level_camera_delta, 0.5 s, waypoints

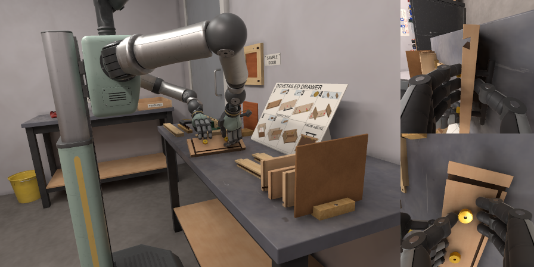R 96 284 1105, -12 83 55, 46 54 -71, 27, tips 0 -23 145, 23 21 147, 0 22 147, -23 22 146. L 0 285 1130, 15 50 -85, -9 87 49, 12, tips 0 16 145, 23 -14 146, 0 -14 146, -23 -13 146. Base. Camera 1141, -2 22 97, 100 7 0

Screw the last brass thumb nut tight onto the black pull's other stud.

R500499500499497497499t500499500i500500500r500499500 L500499500500500500488t500480491i500512495m500510496r500511495 B500500500
